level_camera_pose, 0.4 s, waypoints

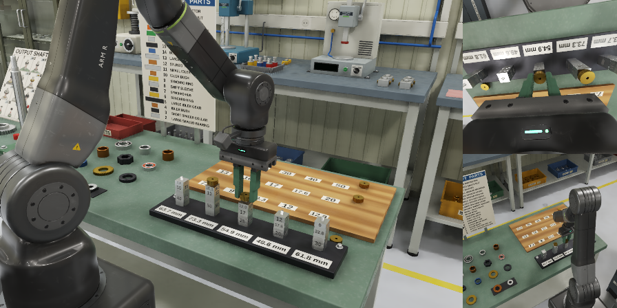R 40 390 761, 0 100 0, -85 0 53, 25. Base. Camera 468, 1 37 93, 100 -2 0
R510597440500600500415500553025 B500500500

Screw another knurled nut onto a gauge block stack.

R510598440500600500415500552040
